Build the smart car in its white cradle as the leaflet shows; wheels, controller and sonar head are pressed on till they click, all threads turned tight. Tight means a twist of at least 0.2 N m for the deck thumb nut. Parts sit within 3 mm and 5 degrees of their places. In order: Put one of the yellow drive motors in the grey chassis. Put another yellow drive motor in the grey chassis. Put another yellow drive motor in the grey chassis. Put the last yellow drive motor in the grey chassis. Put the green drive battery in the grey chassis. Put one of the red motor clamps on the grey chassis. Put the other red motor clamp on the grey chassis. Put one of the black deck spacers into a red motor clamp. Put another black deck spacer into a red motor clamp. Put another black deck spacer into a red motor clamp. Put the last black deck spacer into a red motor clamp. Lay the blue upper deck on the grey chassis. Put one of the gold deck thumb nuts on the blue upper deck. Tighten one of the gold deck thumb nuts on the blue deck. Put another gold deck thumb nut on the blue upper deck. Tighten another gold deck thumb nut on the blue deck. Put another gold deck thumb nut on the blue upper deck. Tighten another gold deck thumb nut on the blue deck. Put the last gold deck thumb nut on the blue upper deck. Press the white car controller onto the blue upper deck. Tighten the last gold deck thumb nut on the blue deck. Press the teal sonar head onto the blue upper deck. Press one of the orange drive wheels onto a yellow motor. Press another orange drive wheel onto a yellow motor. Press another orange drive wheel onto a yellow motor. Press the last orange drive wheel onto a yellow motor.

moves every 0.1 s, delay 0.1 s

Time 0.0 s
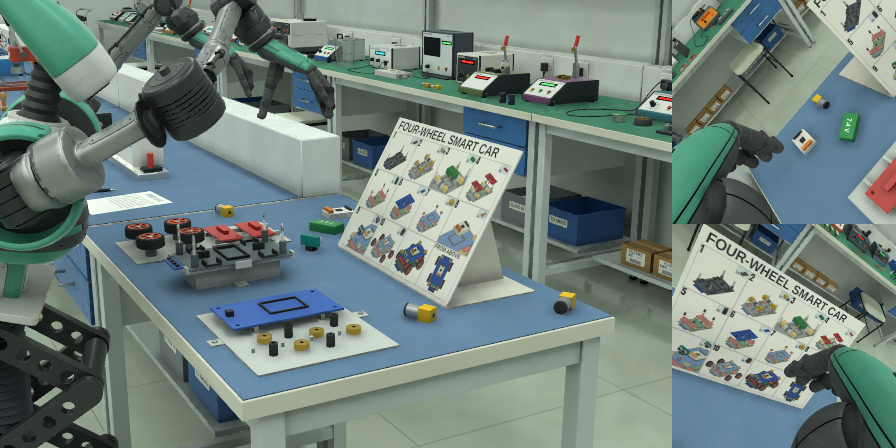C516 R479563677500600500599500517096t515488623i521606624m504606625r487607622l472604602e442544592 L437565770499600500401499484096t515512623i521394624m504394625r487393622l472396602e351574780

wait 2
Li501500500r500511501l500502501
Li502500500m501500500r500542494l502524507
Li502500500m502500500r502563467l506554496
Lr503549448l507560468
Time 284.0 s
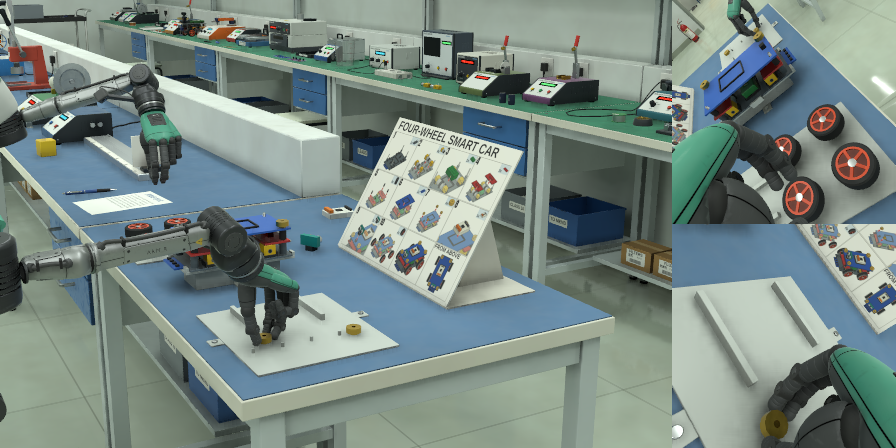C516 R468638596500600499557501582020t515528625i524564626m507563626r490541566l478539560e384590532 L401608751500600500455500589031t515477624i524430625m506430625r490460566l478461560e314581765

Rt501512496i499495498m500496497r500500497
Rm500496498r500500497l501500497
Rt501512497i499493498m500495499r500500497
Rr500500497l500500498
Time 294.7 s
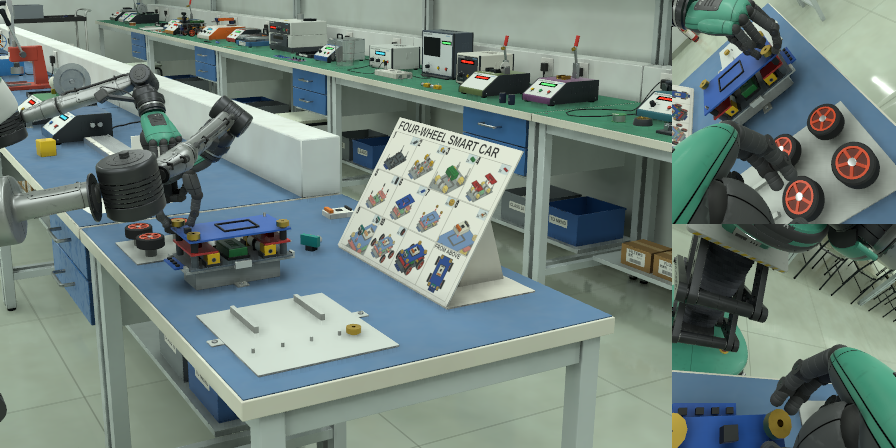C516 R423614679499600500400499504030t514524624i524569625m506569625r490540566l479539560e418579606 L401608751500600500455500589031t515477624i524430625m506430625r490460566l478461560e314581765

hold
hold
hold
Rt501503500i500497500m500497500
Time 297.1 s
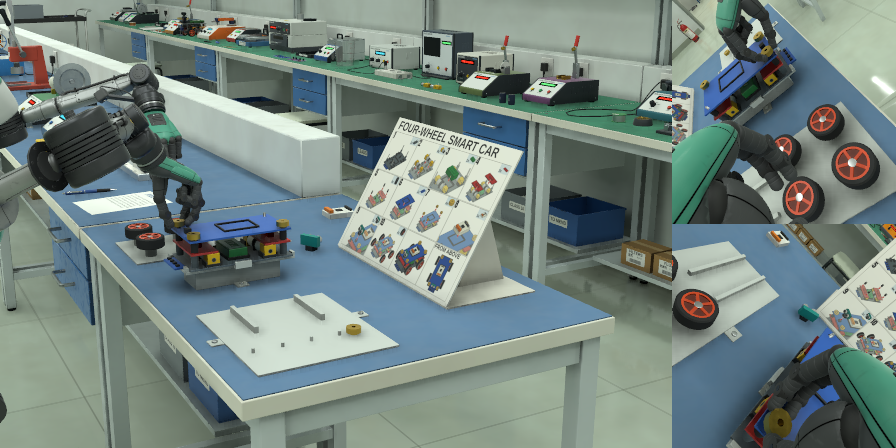C516 R423614679499600499582501557017t515531623i524562625m506563625r490541557l478541551e409556579 L401608751500600500455500589031t515477624i524430625m506430625r490460566l478461560e314581765

R500499501499565500500
R501499501499565499500t503514496r500502499e488488563
R501499500499565499500
R500499500499565500500e490504553
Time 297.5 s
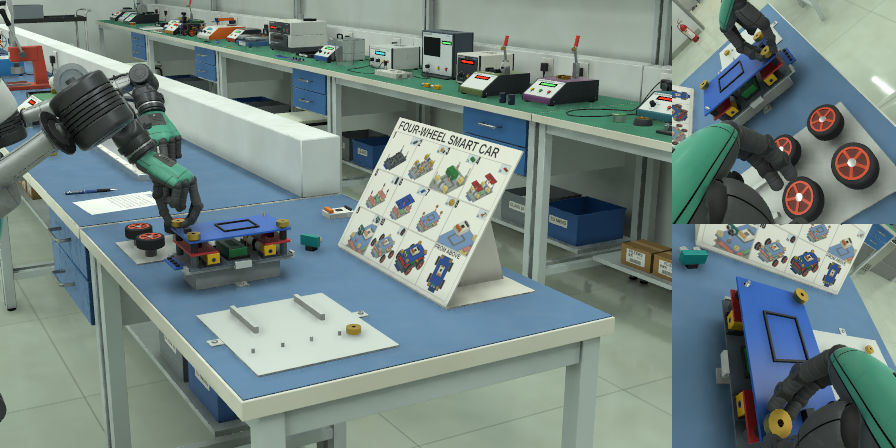C516 R423614679500600500596500473017t515531624i524561625m506563625r490542556l478541551e406548602 L401608751500600500455500589031t515477624i524430625m506430625r490460566l478461560e314581765

R500500500499565501500e488505548
R500499500499562500500e487505541
R500499500499542500500
R500499500499519500500
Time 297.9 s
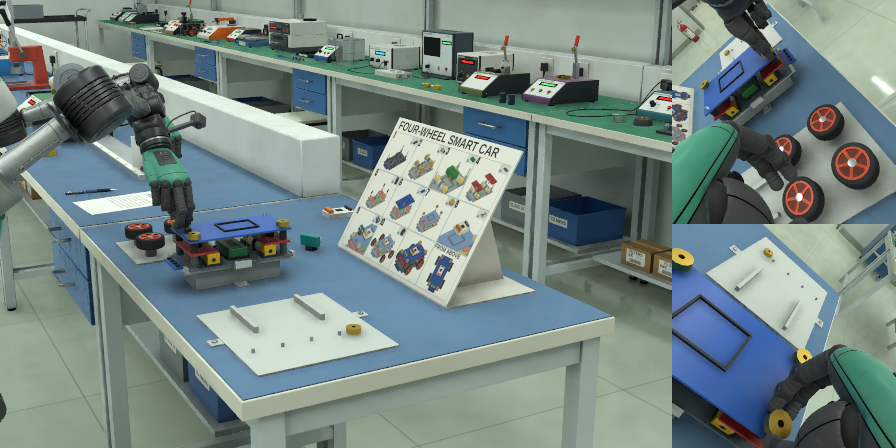C516 R423614679501600499541499409017t515530624i524561625m506563625r490543556l478541551e402550620 L401608751500600500455500589031t515477624i524430625m506430625r490460566l478461560e314581765

hold
hold
hold
R500499500500500501500t502508498i499497499m500496499
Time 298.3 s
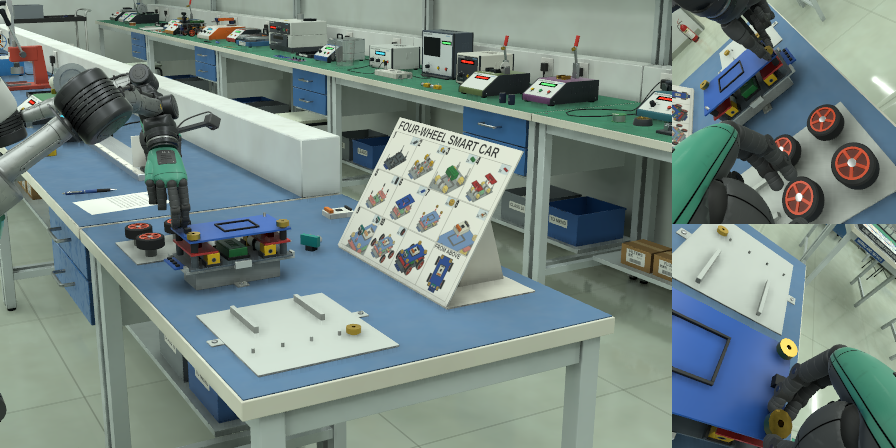C516 R423614679501600499525498403017t515531624i524561625m506563625r490543556l478541551e401551623 L401608751500600500455500589031t515477624i524430625m506430625r490460566l478461560e314581765

R500499500500496501500t500501500i500499500m500499500
R500499500500475501500t500499500i500501500m500501500
R500499500500452501500t500499500i500502500m500502500e501486475
R499499499499439501500t500498500i500502500m500502500
R498499499499436500500t500498500i500503500m500503500e506489457
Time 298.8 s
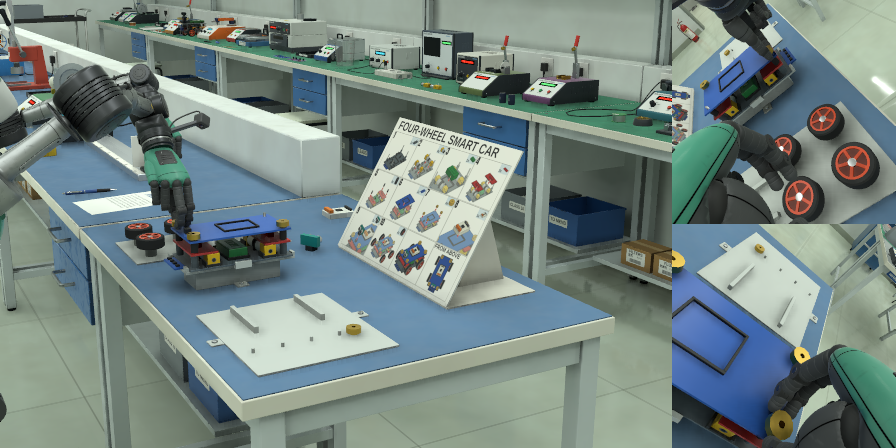C516 R423614679500600499554499416020t515528624i524563625m506565625r490543556l478541551e402548618 L401608751500600500455500589031t515477624i524430625m506430625r490460566l478461560e314581765

R498499499500436500500t500498500i500503500
R499500499500436501500i500504500m500502500r500498502l500499501e510502443
R499500499500436501500m500502500r500499504l500499503
R499500500500437500500t500499500i500502500r500497504l501498506e510518440
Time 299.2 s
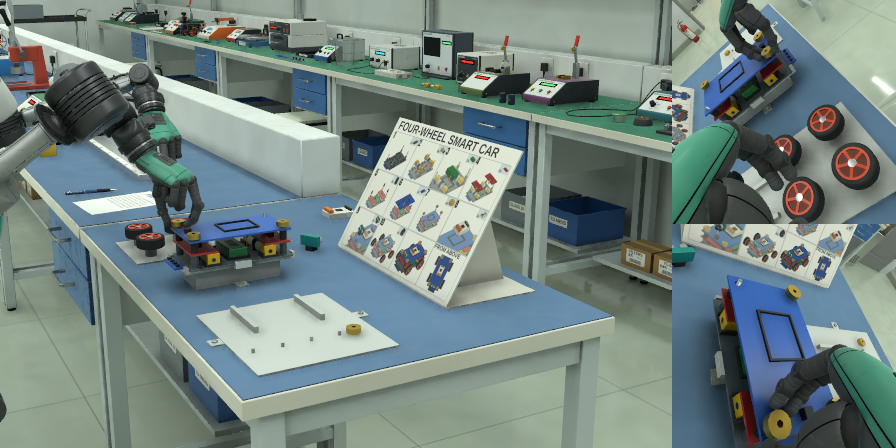C516 R423614679500600499599500488026t515526624i524566625m507568625r490543556l478541551e405546598 L401608751500600500455500589031t515477624i524430625m506430625r490460566l478461560e314581765

R499500499500438500500r500499506l500500504
R500500499500439501500i500501500l500500502
R501500499500442501500r500500504l500500502e507531464
R502500500501446501500
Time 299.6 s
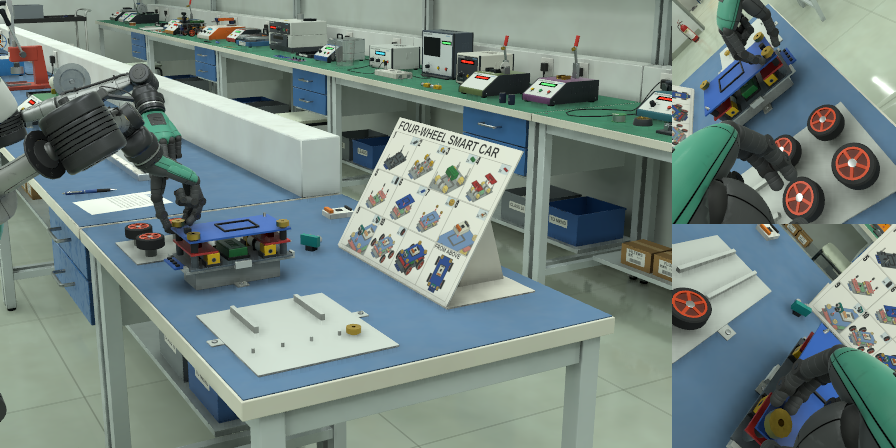C516 R422614679501600497573501568029t515525624i524568625m507569625r490541563l478540556e408556577 L401608751500600500455500589031t515477624i524430625m506430625r490460566l478461560e314581765

R501500500501449501500r500500502
R501500499500450501500l500500502
R501500499500449502500
R501500500500445502500l501500501
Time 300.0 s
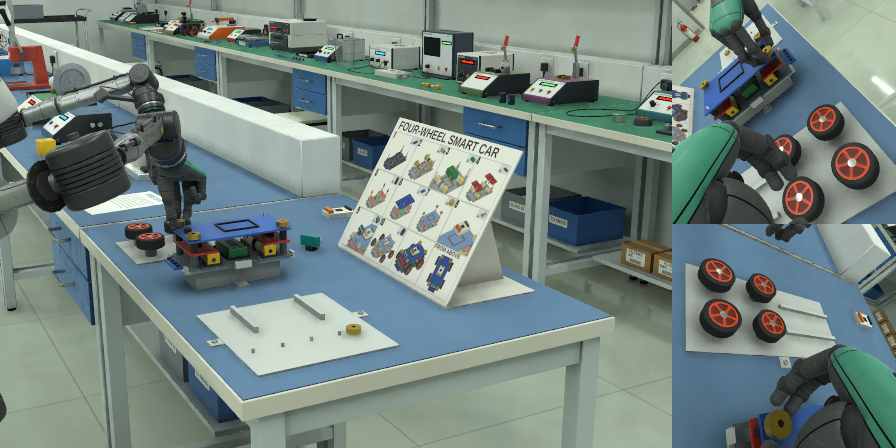C516 R423614678502600498509502600029t515525624i524569625m507569625r490540566l478540558e411567571 L401608751500600500455500589031t515477624i524430625m506430625r490460566l478461560e314581765

R501501501500441501500
R500500501500438501500e512515548
R500500501499437501500
R500499501499436500500e502503562
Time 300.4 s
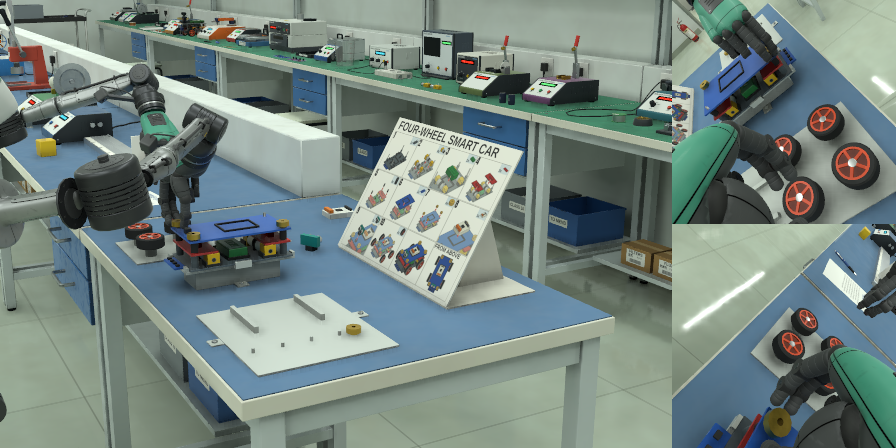C516 R423614678500600499435501576029t515525624i524569625m507569625r490541566l479540559e417576584 L401608751500600500455500589031t515477624i524430625m506430625r490460566l478461560e314581765

R500500500499437500500
R499500500500455500500
R499501500499479500500
hold
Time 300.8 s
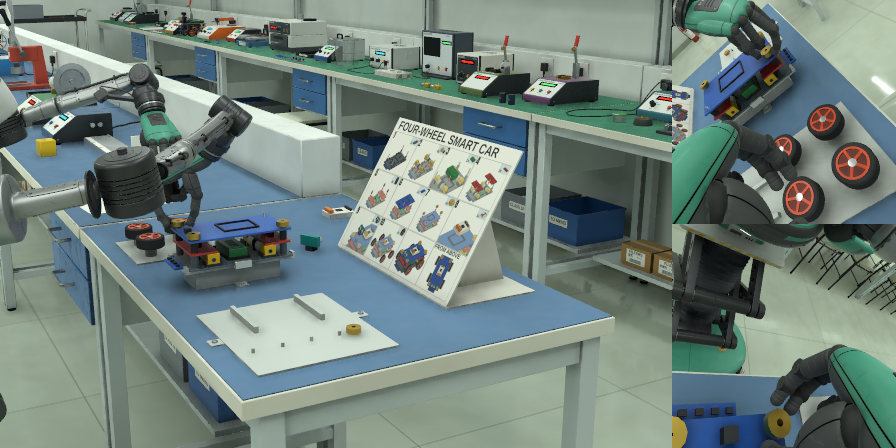C516 R423614679500600500400500506029t515525624i524569625m507569625r490541566l479540559e417578606 L401608751500600500455500589031t515477624i524430625m506430625r490460566l478461560e314581765

R500499499
hold
Rt500504500i500497500m500496500
R500500499500501500500i500496500m500495500
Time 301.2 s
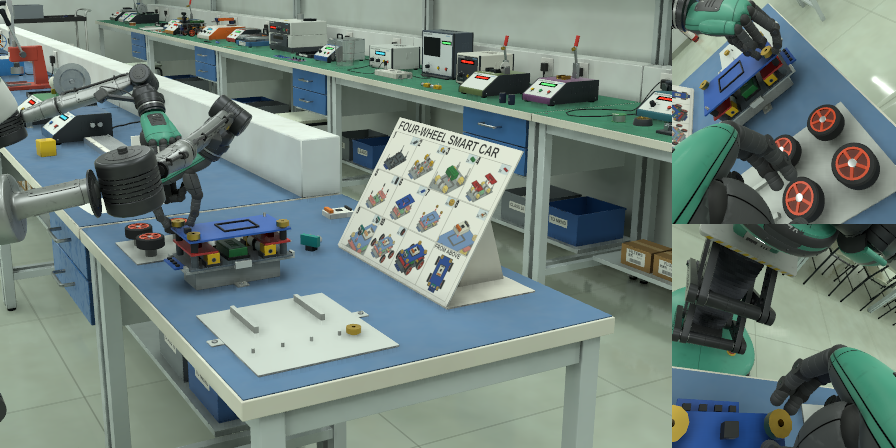C516 R423614679500600499400500502029t515525624i524569625m507569625r490541566l479540559e417578607 L401608751500600500455500589031t515477624i524430625m506430625r490460566l478461560e314581765

Rt500504500m500495500
R500499499t500504500i500496500m500496500
Rt501500500i500501500m500499500
Rt501505499i499499500m500497499r500500499l500500499
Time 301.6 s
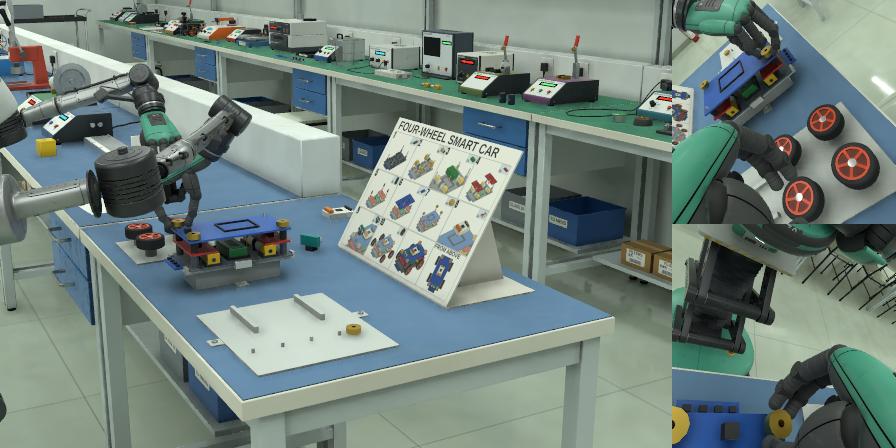C516 R423613679500600499400500503020t515529624i524564625m507564626r490541566l479540559e417578607 L401608751500600500455500589031t515477624i524430625m506430625r490460566l478461560e314581765

R500500500500509500500t501506498i499498499r500500497l500500497
R500500500500531500500t500508498i499496499m500495498e503497469
R500500499500552500500r500500497l500500498
R499499498500562500500t501509498i500496499m499495498r500500497l501501498e500494439
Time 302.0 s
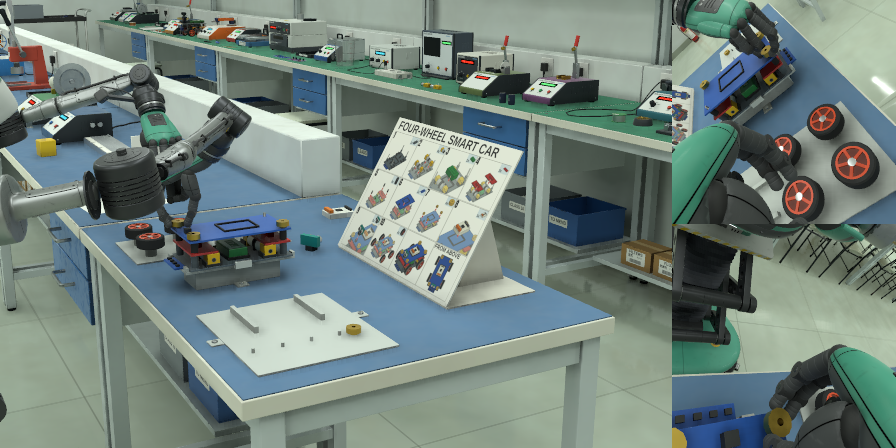C516 R423614679500600499404501529018t514531624i523564625m507563625r490540563l479540557e418577602 L401608751500600500455500589031t515477624i524430625m506430625r490460566l478461560e314581765

R499499499501565500500t502510497i500495499m499494498l501501498
R499499499501565499500t503512497i499494499m499493498r500500497l500501498e489486443
R499499499501563499500t503513496m500492497l500500498
R499499500501558500500t502515496i499493498r499501497l500500498e485476468
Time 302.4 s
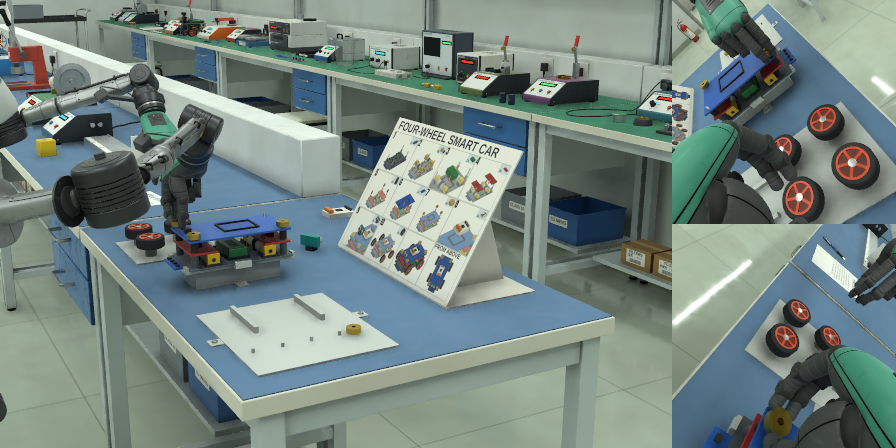C516 R423614678501600498462502592017t515531624i524564625m506563625r491540560l479541554e416574579 L401608751500600500455500589031t515477624i524430625m506430625r490460566l478461560e314581765

R499499500501554500500i499492498l500500498e485471481
R499499500501551499500
R499500500501551499500r500501498l500501499e488469503
R499499501500552499500
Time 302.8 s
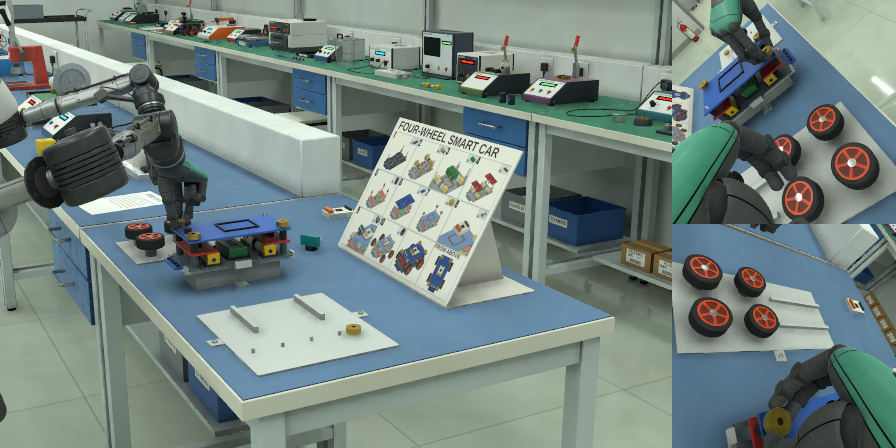C516 R423614678500600498534502594017t514532624i524563625m506563625r490541557l478541552e410564571 L401608751499600500455500589031t515477624i524430625m506430625r490460566l478461560e315581765

R499499500500555499500
R500500501500558499500
R500500501500561499500
R501499501499563499500e490476560
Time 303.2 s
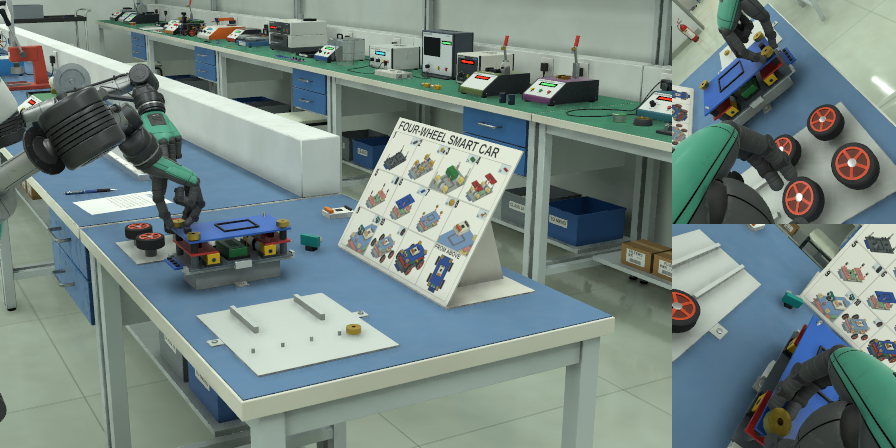C516 R423614678500600499590501544017t514531624i524563625m506563625r490542556l478542551e407552580 L401608751500600500455500589031t515477624i524430625m506430625r490460566l478461560e314581765

R501499501499565499500t503514496i499494498r500501500
R501499500499565499500e487490562
R501500500499565500500t503513496i499495498m500494498
R501499500499564500500m500495498e491507552
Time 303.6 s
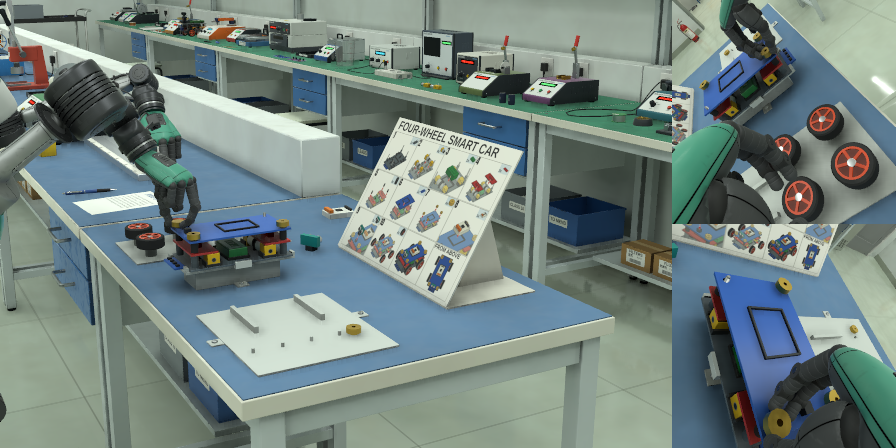C516 R423614679500600500595500468017t514531624i524563625m506562625r490543556l478542551e404546603 L401608751500600500455500589031t515477624i524430625m506430625r490460566l478461560e314581765

R501500500499564500500
R501499500499559500500t503515495m499494497
R501499499499538500500t504516495i499494498e498511521
Rm500493497
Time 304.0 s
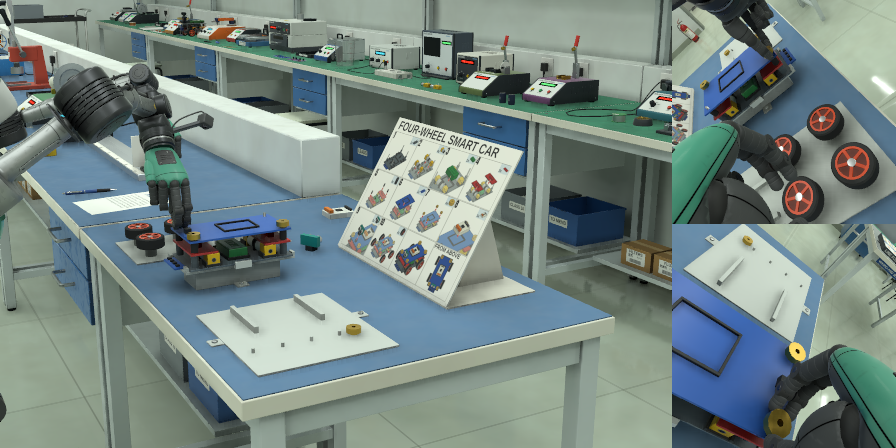C516 R423614679500600499531499405017t514531624i524563625m506562625r490543556l478542551e402550621 L401608751500600500455500589031t515477624i524430625m506430625r490460566l478461560e314581765

R500499499m500493497
hold
hold
Rt501507498i500497499m500497499
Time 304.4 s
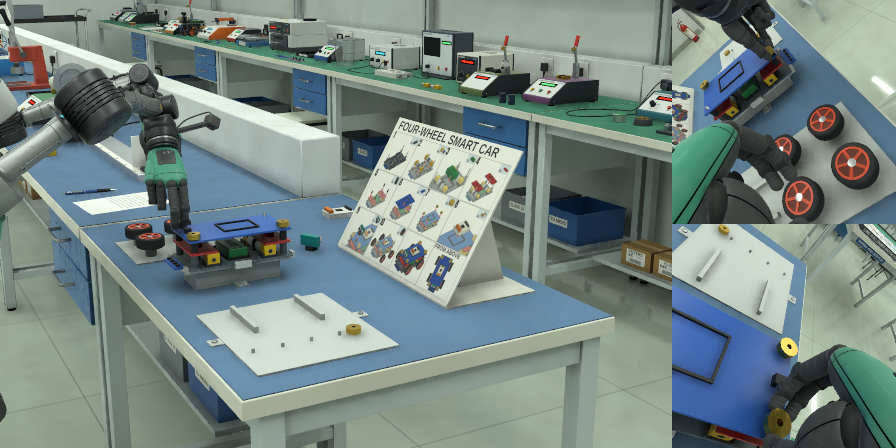C516 R423614679500600499525499403017t514531624i523563625m506562625r490543556l478542551e401551623 L401608751500600500455500589031t515477624i524430625m506430625r490460566l478461560e314581765

R501499499500501500500t499500500i500501500m501500500
R501499499500485500500t500499500m500501500
R501499499500461501500t500499500i500502500m500502500
R499499499499442501500t501499500i500503500m500502500e503485468
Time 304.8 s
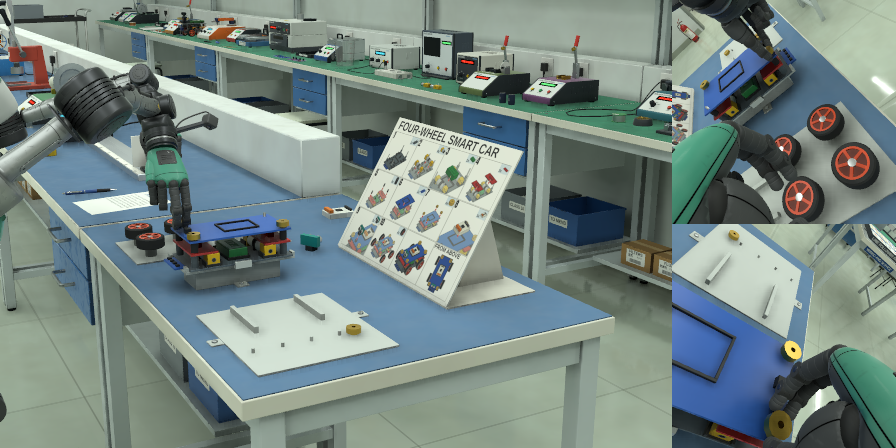C516 R423614679501600499531499405020t514529624i524564625m506563625r490543556l478542551e402550622 L401608751500600500455500589031t515477624i524430625m506430625r490460566l478461560e314581765

R499499499499437500500t500497500i500504500m500503500
R499499499500436500500i500502500m500503500e506490451
R499500499500436501500t500498499
R499500499500436501500t500499500m500502500r500499502l500499502e511508441
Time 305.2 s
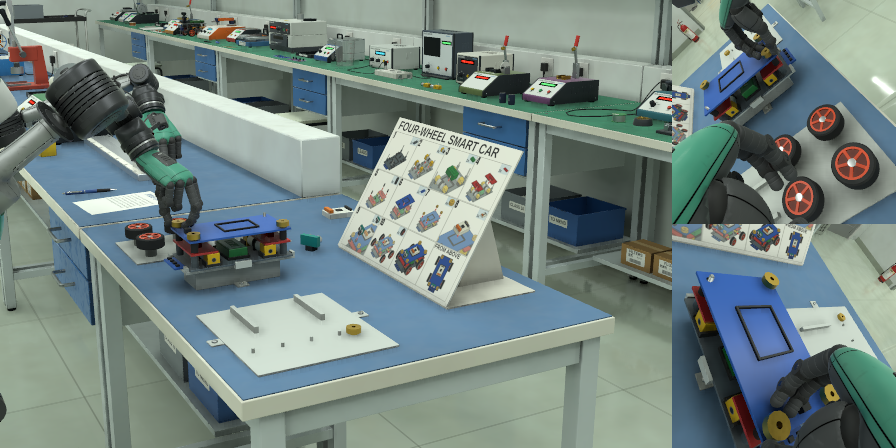C516 R423614679500600499595499468027t514525624i524567625m506567625r490543556l478542551e403546606 L401608751500600500455500589031t515477624i524430625m506430625r490460566l478461560e314581765

R499500500500436500500i500501500r500497503l500498503
R499500500500436500500r500498506l501498506e510524442
R499500499500438501500i500501501m500501500r500499504l500500504
R500499499501441501500t501500500r500500503l500500503e507532458
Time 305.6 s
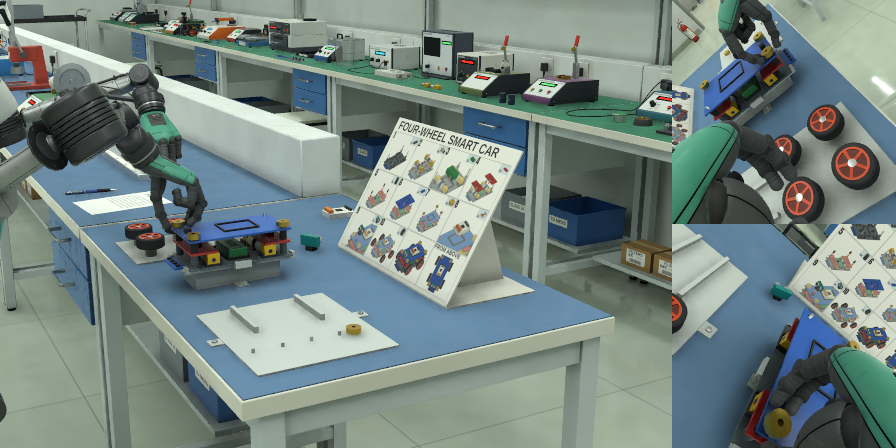C516 R423614679501600498585501553029t514525624i524568625m506568625r490540561l478540556e407551583 L401608751500600500455500589031t515477624i524430625m506430625r490460566l478461560e314581765

R501500499501445501500r500500502l500500502
R501500500501448501500r500500502
R502500500500449501500r500500502
R502500500500449501500r500500502l501500501
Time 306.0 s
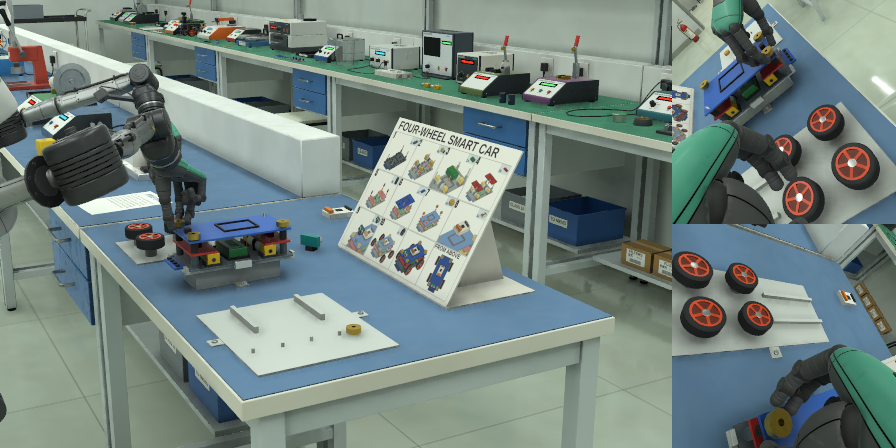C516 R423614678501600498524502597029t515525624i524569626m506569625r490540564l478540558e410563571 L401608751500600500455500589031t515477624i524430625m506430625r490460566l478461560e314581765

R501500499500446501500
R500500500500441501500l500499501
R500500500500437501500e513517545
R500500501500436501500
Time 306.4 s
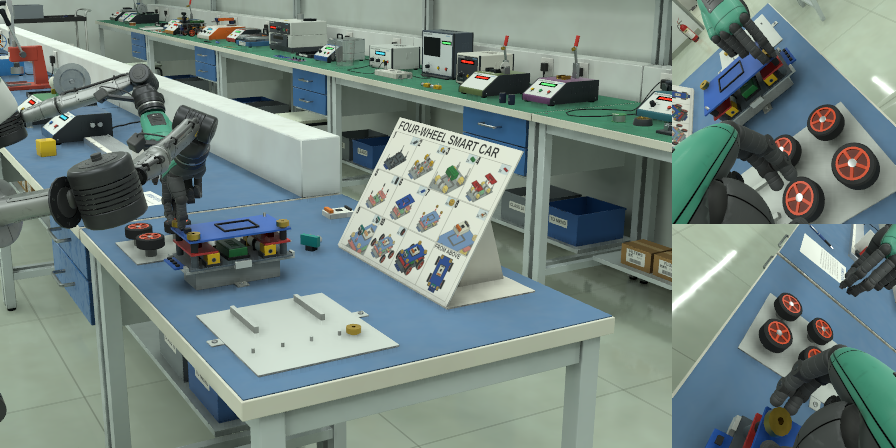C516 R423614678501600498450502586029t515525624i524569626m506569625r490540566l479539560e415574577 L401608751500600500455500589031t515477624i524430625m506430625r490460566l478461560e314581765

R500500501500436501500e505505562
R499500500499435501500
R499500500499448500500
R499500500499472500500
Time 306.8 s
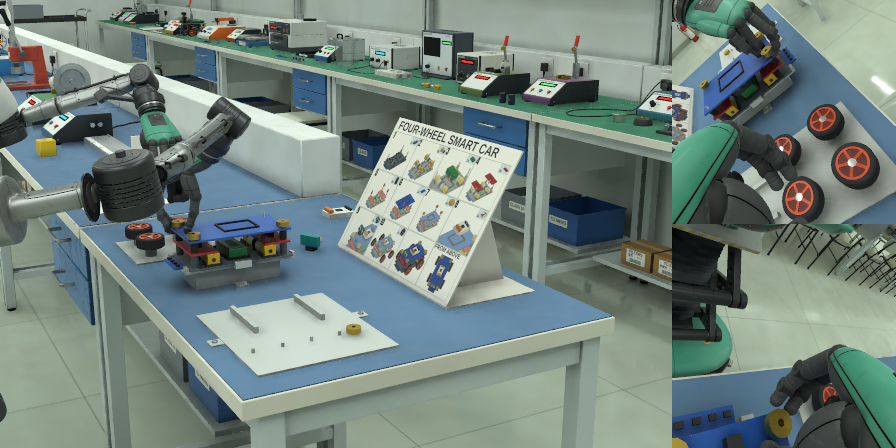C516 R423614678499600500401499516029t515525624i524569626m506569625r490540566l478539560e418577600 L401608751500600500455500589031t515477624i524430625m506430625r490460566l478461560e314581765

hold
hold
hold
hold
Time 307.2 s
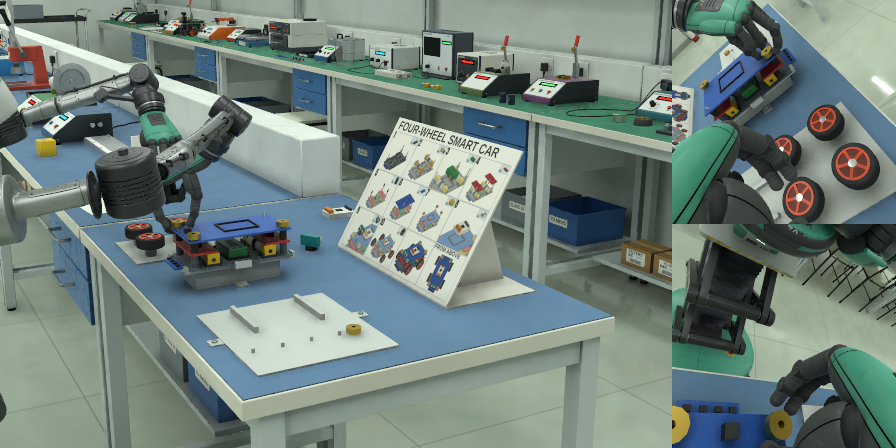C516 R423614678499600500400500502029t515525624i524569626m506569625r490540566l478539560e417578607 L401608751500600500455500589031t515477624i524430625m506430625r490460566l478461560e314581765

hold
R500499500t500505500i500494500m500495500
R500499501500501500500
Rt500505500i500495500m500495500
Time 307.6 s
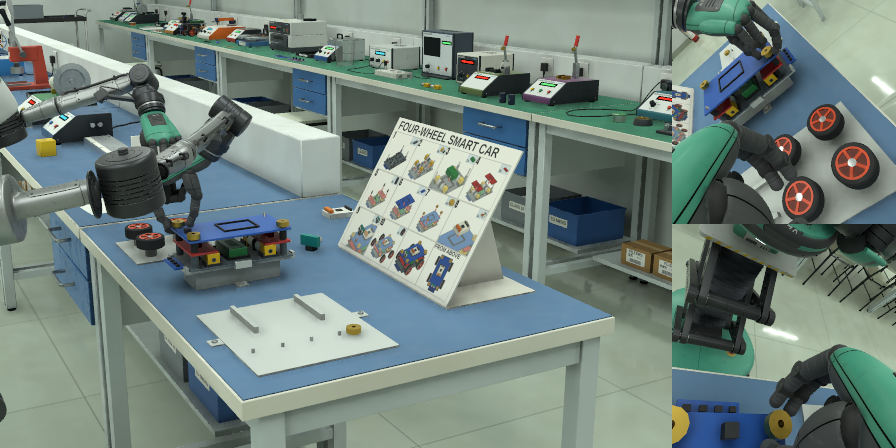C516 R423614679500600499400500502024t515527624i524565626m506566625r490540566l478539560e417578607 L401608751500600500455500589031t515477624i524430625m506430625r490460566l478461560e314581765

Rt500501500m500499500
R500500500t500506499i499496499m500497499r500500499l501500499
R500500500500504500500t500509497i499495498m500496498r500500497l501501497e500496496
R500500500500524499500t500506498m500497498e503496476
R500500500500547499500t500507498m500497499r500500497l501500497
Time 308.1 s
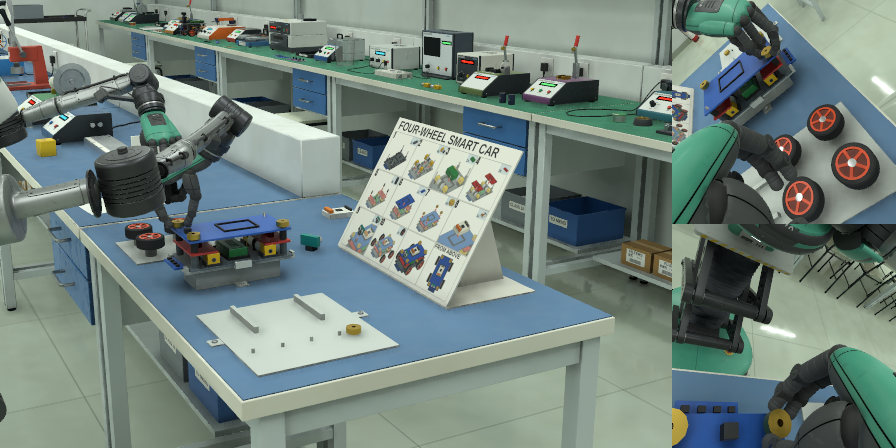C516 R423614679500600499400500507018t515530624i524562625m506564625r490540564l479539558e417578607 L401608751500600500455500589031t515477624i524430625m506430625r490460566l478461560e314581765

R500500499500561500500t501508498i499495499m500495499r500500497l500500498e502497441
R500499499501564500500t502510497i499494498m499495498r500500497l500500498
R500499499501565499500t502511497i499493498m499493498r500500497l500500498e491488443
R500500499501564499500t502513496i499492497m499493497r500501497l500501498
